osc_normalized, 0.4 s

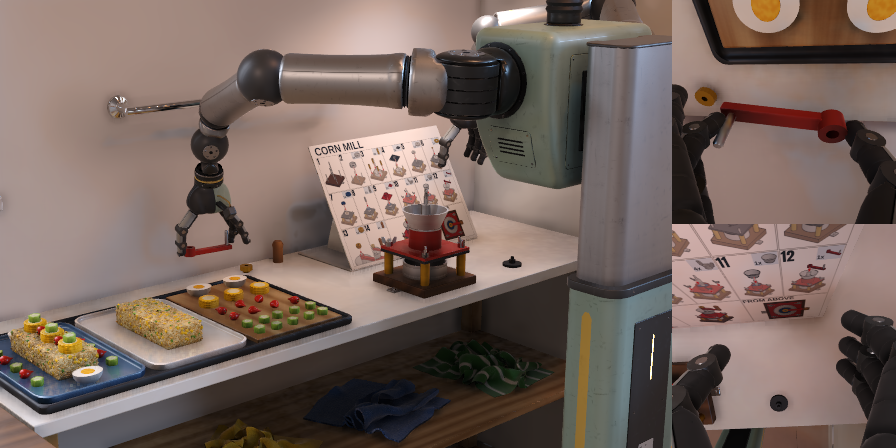R 576 -296 216, 25 0 -97, 0 -100 0, 91, tips 0 -55 145, 23 54 147, 0 54 147, -23 54 147. L 696 350 101, 26 -11 -96, 14 99 -8, 98, tips 0 60 146, 23 -82 143, 0 -56 147, -23 -85 143. Base. Camera -1203 1620 748, 73 -63 -26, -65 -76 0

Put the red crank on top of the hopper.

[0.000, -0.002, 0.000, 0.000, 0.000, 0.000, -0.46, 0.000, 0.000, 0.000, 0.000, 0.000, 0.000, 0.000, 0.000, 0.000, 0.000, 0.000, 0.000, -0.280, -0.406, 0.360, 0.004, -0.006, 0.030, -0.33, 0.000, 0.000, 0.000, 0.000, 0.013, 0.004, 0.000, 0.000, 0.000, 0.000, 0.000, 0.000, 0.000, 0.000, 0.000]
